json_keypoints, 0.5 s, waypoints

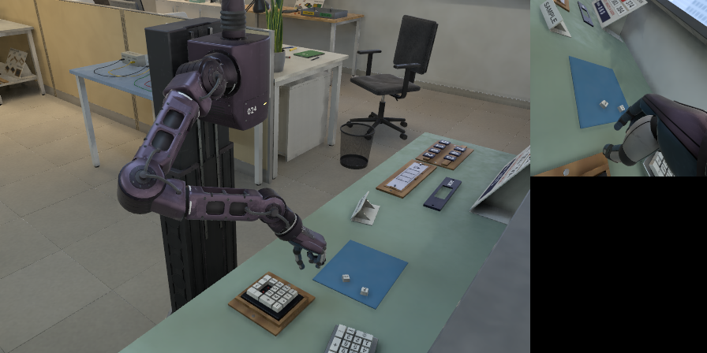R 394 -194 840, 2 1 -100, 80 60 2, 14, tips 13 21 105, 13 58 106, 6 37 62, -8 34 55, -18 33 50. Base. Camera 735 -940 1502, -47 75 -47, 85 53 1
{"arm": {"points": [391.0, -195.1, 960.1, 380.3, -204.4, 839.7, 407.4, -183.8, 840.5], "thumb": [12.9, 20.7, 104.5], "index": [12.7, 57.8, 105.7], "middle": [5.6, 36.8, 61.9], "ring": [-7.9, 33.8, 55.5], "little": [-18.0, 32.8, 49.6]}, "base": [0.0, 0.0, 0.000]}

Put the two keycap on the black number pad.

{"arm": {"points": [473.3, -156.3, 960.1, 470.9, -169.6, 839.6, 478.1, -135.9, 840.7], "thumb": [12.7, 20.5, 104.8], "index": [12.7, 58.1, 105.5], "middle": [5.6, 36.9, 61.4], "ring": [-7.9, 33.8, 54.8], "little": [-17.9, 32.8, 49.7]}}
